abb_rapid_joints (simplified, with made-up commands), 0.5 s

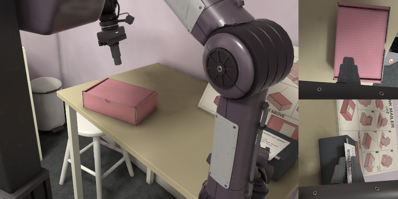R joints -42 54 -35 68 69 29 -6, 257 -505 86, 98 2 -19, 19 -8 98, 10. L joints 83 31 -106 100 -58 -3 64, 435 38 172, -1 -26 -97, -100 4 0, 0. Torso joints 919. Base. Camera -423 -503 551, 80 38 -47, 45 -89 5
T_ROB_R: MoveAbsJ [-42.2,53.8,-34.5,68.2,69.1,28.7,-6.2], v10, fine, tool0;
T_ROB_R: g_MoveTo 9.9;
T_ROB_L: MoveAbsJ [82.8,31.2,-106.0,100.2,-57.6,-3.4,64.1], v10, fine, tool0;
T_ROB_L: g_MoveTo 0.0;
Set_torso [919.4];
Set_base [0.0,0.0,0.0];

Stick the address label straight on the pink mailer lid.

T_ROB_R: MoveAbsJ [-41.9,54.1,-34.5,68.3,68.4,28.4,-6.2], v10, fine, tool0;
T_ROB_R: g_MoveTo 0.0;
T_ROB_L: MoveAbsJ [82.7,30.6,-106.0,99.5,-57.9,-3.3,64.4], v10, fine, tool0;
T_ROB_L: g_MoveTo 0.2;
Set_base [-0.1,0.0,0.0];
